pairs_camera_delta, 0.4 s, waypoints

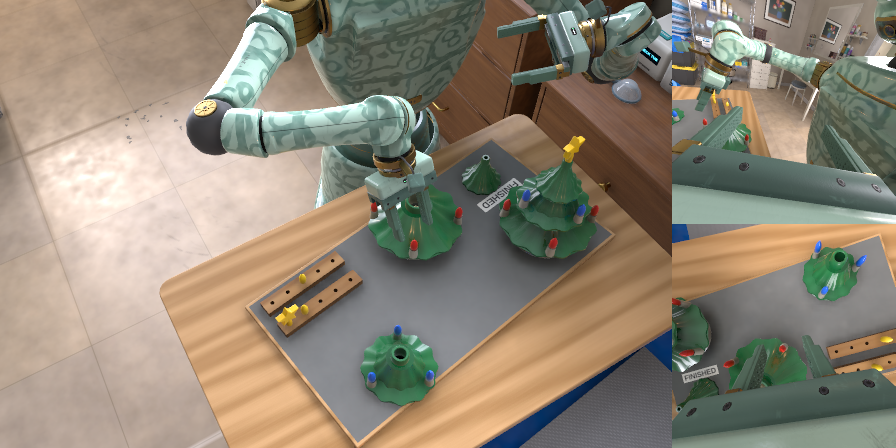R 134 3 1148, 27 79 54, -83 48 -29, 51. L 313 -302 1171, -98 18 13, -8 -84 54, 110. Base. Camera 1115, -5 -57 -82

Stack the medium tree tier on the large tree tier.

R: position x=-21 y=+140 z=-58 rotation rx=-0.4 ry=+2.8 rz=+3.2 | L: position x=+0 y=+0 z=+0 rotation rx=-0.1 ry=+0.0 rz=+0.0 | base forward=+0 left=+0 turn_left=+0.0
